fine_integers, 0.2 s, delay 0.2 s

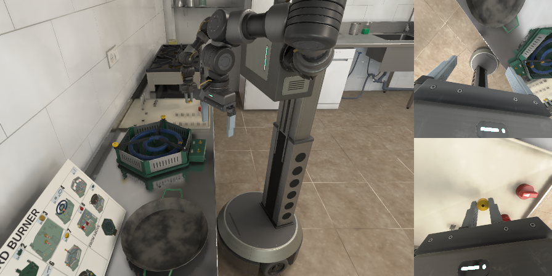R 312 -591 51, 0 0 -100, -98 -18 0, 25. L 418 323 384, 0 0 -100, 38 -93 0, 110. Base. Camera 642 986 790, -23 -81 -54, -96 28 -1
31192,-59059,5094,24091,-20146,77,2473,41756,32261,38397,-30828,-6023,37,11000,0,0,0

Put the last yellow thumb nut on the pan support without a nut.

35443,-50466,9416,27915,-14246,46,0,41756,32314,38388,-30835,-6025,31,11000,-2,0,-1
